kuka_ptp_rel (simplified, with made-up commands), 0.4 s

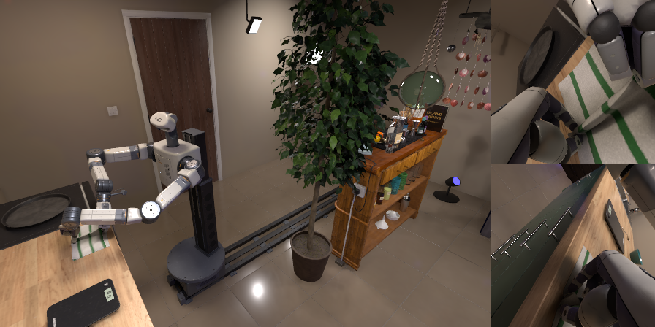R joints 96 22 -100 101 69 -45 4, 557 62 928, 38 -7 -92, 20 98 0, 8, tips 15 30 125, 16 63 125, 6 43 74, -10 40 66, -22 39 59. L joints 72 10 -47 50 82 -82 -76, 691 30 924, 24 -5 -97, 19 98 -1, 0, tips 15 -40 123, 16 -56 123, 6 -45 63, -10 -43 56, -22 -42 51. Torso joints 628. Base. Camera 833 1317 1801, -66 -61 -44, -67 75 -2

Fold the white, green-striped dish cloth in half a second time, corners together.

R: PTP_REL {A1 -0.66, A2 -0.43, A3 -0.21, A4 -0.86, A5 -0.39, A6 0.44, A7 -0.27}
L: PTP_REL {A1 0.04, A2 -0.07, A3 0.00, A4 -0.24, A5 0.02, A6 0.01, A7 -0.14}
